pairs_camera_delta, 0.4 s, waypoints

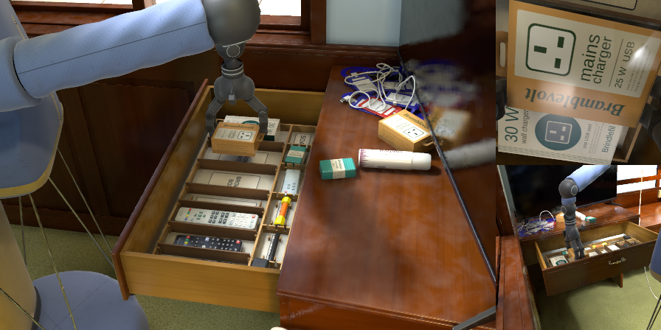R -28 -105 1855, 7 79 60, -99 -1 13, 120, tips 0 -74 177, 15 71 178, -15 67 178. Base. Camera 1823, -7 -79 -61

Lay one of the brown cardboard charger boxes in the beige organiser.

position x=+6 y=+27 z=+20 rotation rx=+0.1 ry=-0.1 rz=-0.6 grip=-15 thumb thumb_x=+0 thumb_y=+10 thumb_z=+1 index index_x=+0 index_y=-9 index_z=+1 middle middle_x=+0 middle_y=-9 middle_z=+1 | base forward=+0 left=+0 turn_left=+0.0
